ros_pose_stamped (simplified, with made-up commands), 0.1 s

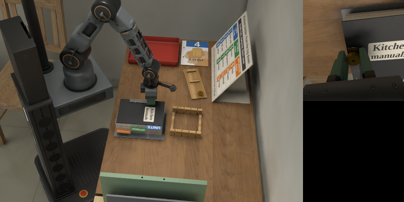R 313 -233 97, 0 1 -100, -49 -87 0, 26. Base. Camera -314 -1380 1464, 33 60 -73, 88 -48 0
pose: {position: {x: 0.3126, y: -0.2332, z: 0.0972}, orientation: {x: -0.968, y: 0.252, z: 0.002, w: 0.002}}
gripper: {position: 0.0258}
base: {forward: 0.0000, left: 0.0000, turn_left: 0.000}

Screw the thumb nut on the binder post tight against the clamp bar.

pose: {position: {x: 0.3125, y: -0.2330, z: 0.0983}, orientation: {x: -0.968, y: 0.252, z: 0.002, w: 0.002}}
gripper: {position: 0.0408}
base: {forward: 0.0002, left: 0.0000, turn_left: 0.000}
